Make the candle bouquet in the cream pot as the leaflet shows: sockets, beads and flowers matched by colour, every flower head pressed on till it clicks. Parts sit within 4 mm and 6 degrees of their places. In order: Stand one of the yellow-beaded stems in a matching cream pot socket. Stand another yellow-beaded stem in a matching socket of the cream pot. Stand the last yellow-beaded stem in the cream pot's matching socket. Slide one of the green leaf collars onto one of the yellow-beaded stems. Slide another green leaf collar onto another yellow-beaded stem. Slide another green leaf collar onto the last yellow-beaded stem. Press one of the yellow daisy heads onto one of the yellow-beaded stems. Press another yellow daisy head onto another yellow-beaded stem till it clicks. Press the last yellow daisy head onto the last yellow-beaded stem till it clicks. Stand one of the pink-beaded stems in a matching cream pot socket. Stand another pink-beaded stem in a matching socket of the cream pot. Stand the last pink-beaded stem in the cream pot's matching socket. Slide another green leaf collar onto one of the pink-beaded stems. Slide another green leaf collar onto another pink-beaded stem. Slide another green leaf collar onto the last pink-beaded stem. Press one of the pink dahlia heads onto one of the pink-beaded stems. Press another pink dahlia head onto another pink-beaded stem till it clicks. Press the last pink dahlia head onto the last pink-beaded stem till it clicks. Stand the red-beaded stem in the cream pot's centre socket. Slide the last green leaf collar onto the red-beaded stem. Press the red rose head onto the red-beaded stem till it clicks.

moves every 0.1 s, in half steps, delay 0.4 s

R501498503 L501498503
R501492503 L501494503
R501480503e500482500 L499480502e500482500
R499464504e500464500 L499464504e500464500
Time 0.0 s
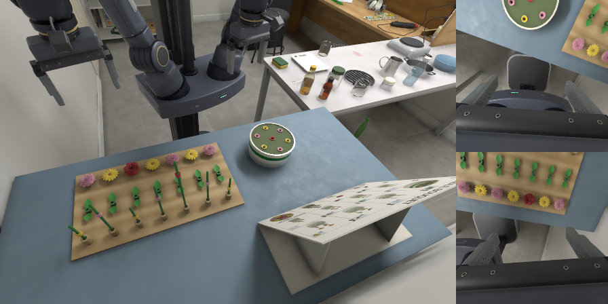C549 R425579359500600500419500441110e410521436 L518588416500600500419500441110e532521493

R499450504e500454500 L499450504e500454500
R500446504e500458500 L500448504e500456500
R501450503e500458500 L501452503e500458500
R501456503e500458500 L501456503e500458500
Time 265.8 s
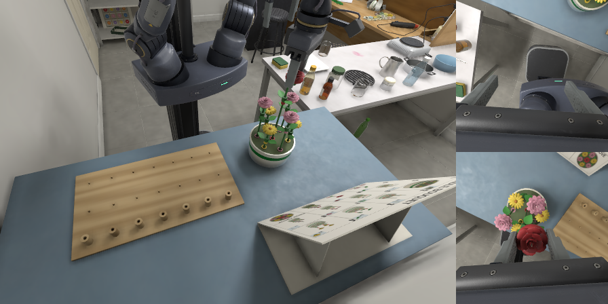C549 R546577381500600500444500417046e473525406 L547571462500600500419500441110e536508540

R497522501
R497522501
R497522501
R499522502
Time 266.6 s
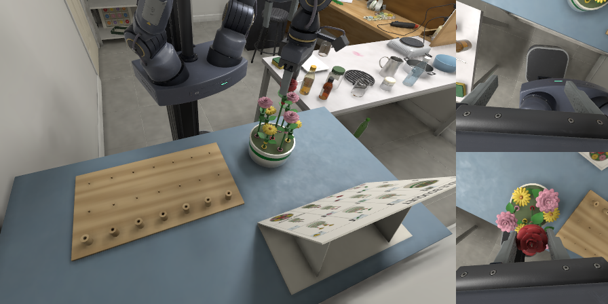C549 R546586386501600500444500417046e470523407 L547571462500600500419500441110e536508540

hold
R496516499
R496504499
R496492499
R496482500
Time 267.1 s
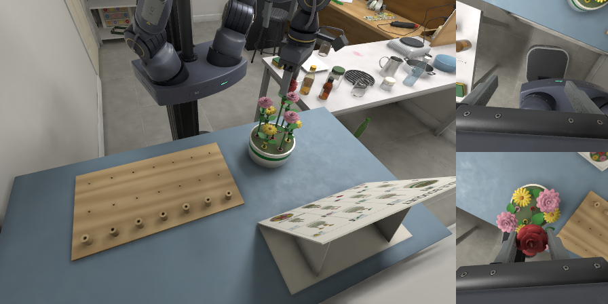C549 R546586386502600500444501417046e470523406 L547571463500600500419500441110e536507539

R496482500
hold
hold
hold
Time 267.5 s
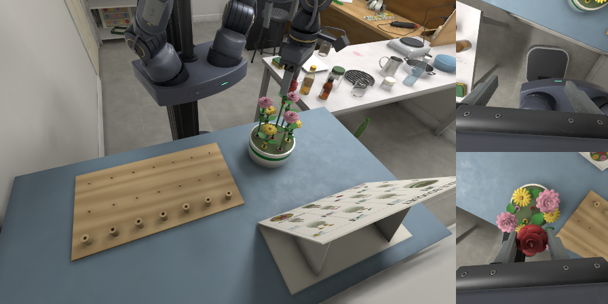C549 R546586386501600501444501417046e470523407 L547571462500600500419500441110e536508539

R497504501
R497508501502500501500
R497510501503500499500
R497508503504500495510
R497504503503500497506
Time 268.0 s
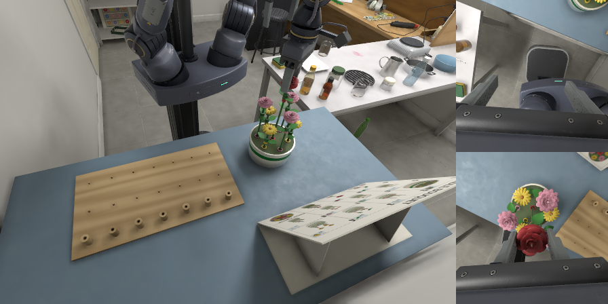C549 R546584386501600500444501417046e470523407 L547571462500600500419500441110e536508540

hold
hold
R499500502
R499500502
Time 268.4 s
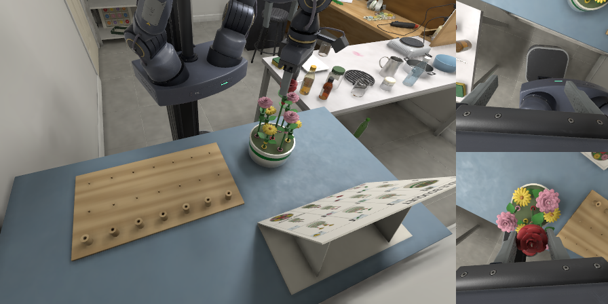C549 R546586386502600502444503417046e470523406 L547571462500600500419500441110e536508540

hold
R500498504
R500498504501500498514
hold
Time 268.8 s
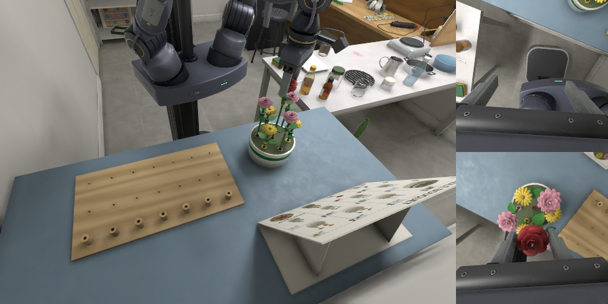C549 R546587386502600503444503417052e470523406 L547571462500600500419500441110e536508540

R497498501500500500500
hold
R497498501
R496488500
